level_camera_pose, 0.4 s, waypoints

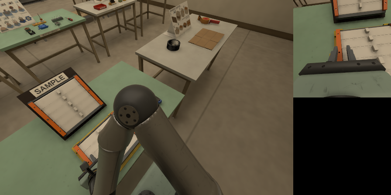R -286 644 85, -63 57 54, 65 0 76, 28. Base. Camera 712, 0 81 59, 100 0 0
R429661271437557554565500576028 B500500500

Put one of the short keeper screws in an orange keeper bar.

R450659301449559563578500563028
